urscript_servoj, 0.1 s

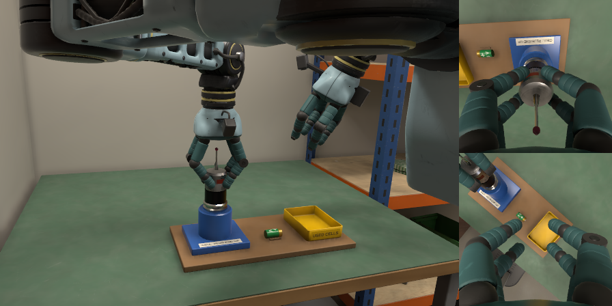R joints 88 40 -87 117 -107 75 -45, 470 -51 215, 34 23 -91, 56 -83 0, 32, tips 19 -24 131, 19 24 131, -19 24 131, -19 -24 131. L joints 86 32 -94 88 -93 83 136, 510 122 136, 1 0 -100, 19 98 0, 13, tips 20 14 128, 19 -15 130, -19 -17 130, -19 18 130. Torso joints 725. Base. Camera -88 381 358, 87 -41 -26, -42 -91 3
servoj([1.5376, 0.6994, -1.5212, 2.0487, -1.8754, 1.3043, -0.7801]) # right
rq_move(183) # right
set_thumb([0.019, -0.024, 0.131]) # right
set_index([0.019, 0.024, 0.131]) # right
set_middle([-0.019, 0.024, 0.131]) # right
set_ring([-0.019, -0.024, 0.131]) # right
servoj([1.5036, 0.5636, -1.6491, 1.5441, -1.6312, 1.4501, 2.3697]) # left
rq_move(226) # left
set_thumb([0.020, 0.014, 0.128]) # left
set_index([0.019, -0.015, 0.130]) # left
set_middle([-0.019, -0.017, 0.130]) # left
set_ring([-0.019, 0.018, 0.130]) # left
set_torso([0.725])
set_base([0.000, 0.000, 0.0000])

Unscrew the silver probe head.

rq_move(182) # right
set_thumb([0.019, -0.023, 0.131]) # right
servoj([1.4996, 0.5602, -1.6396, 1.5375, -1.6342, 1.4591, 2.6542]) # left
rq_move(246) # left
set_thumb([0.019, 0.019, 0.129]) # left
set_index([0.019, -0.014, 0.129]) # left
set_middle([-0.019, -0.014, 0.128]) # left
set_ring([-0.019, 0.014, 0.128]) # left
set_base([0.000, 0.000, 0.0003])
